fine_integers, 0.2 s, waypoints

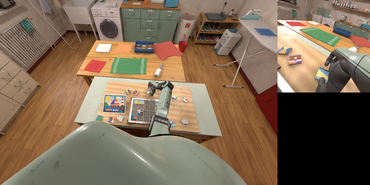R 577 416 35, -29 19 -94, 57 82 -1, 28, tips 22 23 129, 22 89 131, 8 52 89, -13 48 79. Base. Head 46 55. Camera 80 52 892, 39 41 -82, 72 -69 0
57686,41583,3537,-8328,-26682,-1421,2819,2153,2329,12917,2239,8870,13068,788,5247,8911,-1335,4804,7938,0,0,0,8040,9679

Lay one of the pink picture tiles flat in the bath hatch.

57635,41544,3414,-8323,-26746,-1456,2829,2151,2275,12918,2242,8873,13064,790,5264,8834,-1337,4799,7944,-24,0,-2,8023,9678
